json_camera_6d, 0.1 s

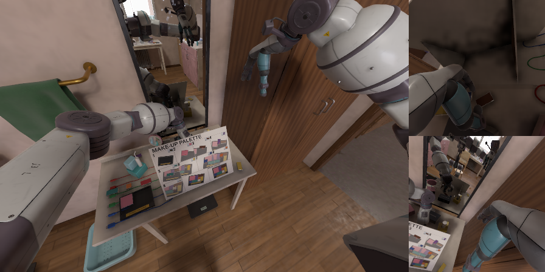R 193 -206 531, 0 72 70, -22 -68 70, 119, tips 21 -14 152, 30 130 154, 6 130 155. L -126 88 910, -16 63 76, -81 -52 26, 25, tips 24 -27 133, 25 -89 135, 8 -54 92. Base. Camera 759, 0 -71 -70
{"right": {"position": [0.193, -0.206, 0.531], "rotation": [-0.975, 0.157, -0.160, -0.224, -0.681, 0.697], "gripper": 0.119, "thumb": [0.021, -0.014, 0.152], "index": [0.030, 0.130, 0.154], "middle": [0.006, 0.130, 0.155]}, "left": {"position": [-0.126, 0.088, 0.910], "rotation": [-0.559, 0.581, -0.592, -0.814, -0.520, 0.258], "gripper": 0.025, "thumb": [0.024, -0.027, 0.133], "index": [0.025, -0.089, 0.135], "middle": [0.008, -0.054, 0.092]}, "base": [0.000, 0.000, 0.000]}

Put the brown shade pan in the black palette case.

{"right": {"position": [0.192, -0.206, 0.531], "rotation": [-0.975, 0.157, -0.160, -0.224, -0.681, 0.697], "gripper": 0.119, "thumb": [0.021, -0.014, 0.152], "index": [0.030, 0.130, 0.154], "middle": [0.006, 0.130, 0.155]}, "left": {"position": [-0.125, 0.097, 0.914], "rotation": [-0.558, 0.581, -0.592, -0.815, -0.520, 0.257], "gripper": 0.025, "thumb": [0.025, -0.027, 0.133], "index": [0.025, -0.090, 0.135], "middle": [0.008, -0.054, 0.093]}, "base": [0.000, 0.000, 0.000]}
